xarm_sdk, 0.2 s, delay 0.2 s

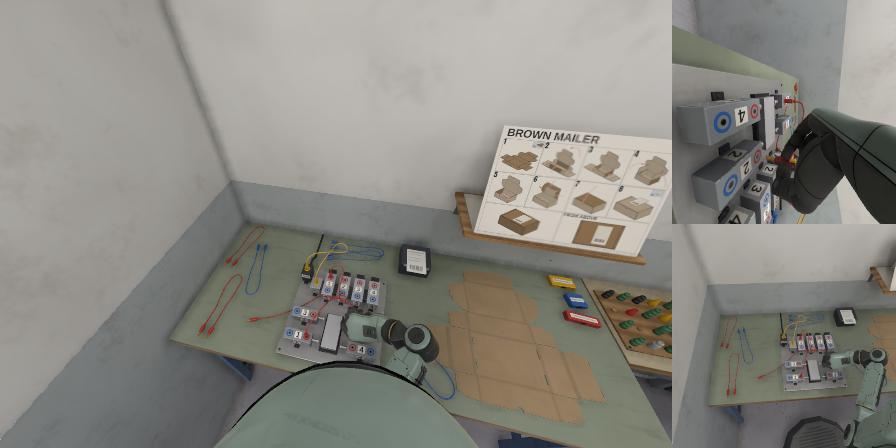R 457 -17 94, 72 20 -66, -26 97 1, 0, tips 22 41 129, 25 66 131, 8 54 76, -14 52 67. Base. Head 7 46. Camera 110 10 893, 69 8 -72, 11 -99 0
arm.set_servo_cartesian([456.5, -16.8, 94.4, 179.4, 48.6, -165.4])
arm.set_gripper_position(0)
arm.move_thumb(22.3, 41.2, 128.8)
arm.move_index(24.6, 66.3, 131.2)
arm.move_middle(8.2, 53.8, 75.9)
arm.move_ring(-13.5, 52.0, 67.4)
base.move(0.0, 0.0, 0.0)
head.move(6.6, 45.9)

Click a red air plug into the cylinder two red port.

arm.set_servo_cartesian([455.7, -16.9, 90.4, 179.7, 48.3, -165.5])
arm.set_gripper_position(1)
arm.move_thumb(23.4, 45.3, 126.8)
arm.move_index(24.6, 63.3, 129.1)
arm.move_middle(8.2, 53.8, 76.9)
arm.move_ring(-13.5, 51.0, 68.4)
base.move(-0.1, 0.0, 0.0)
